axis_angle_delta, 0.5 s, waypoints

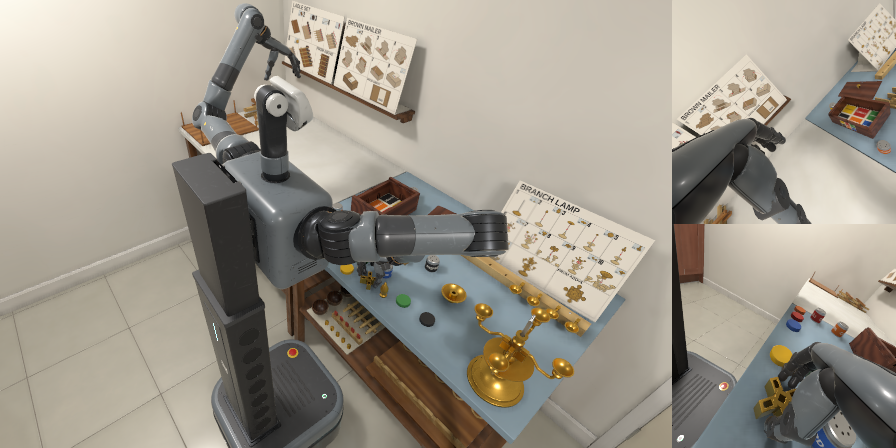R 333 -87 22, -17 0 -99, 2 100 0, 50, tips 17 13 123, 27 79 125, 6 80 124, -13 40 66. L 400 549 496, 0 0 -100, -98 20 -1, 96, tips 17 13 122, 29 -106 123, 6 -107 125, -18 -107 121. Base. Camera -321 -688 966, 49 60 -63, 80 -60 5

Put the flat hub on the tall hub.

right position: 0.0 0.0 -0.1; rotation: 0.04 -0.46 0.88 0.9; gripper: 1.7; thumb: 0.0 1.5 0.0; index: -0.2 -1.8 0.0; middle: 0.0 -1.7 0.0; ring: 0.0 0.0 -0.1
left position: 0.0 -0.1 0.1; rotation: -0.39 -0.92 0.06 0.2; thumb: 0.0 0.0 0.0
base: 0.0 0.0 0.0
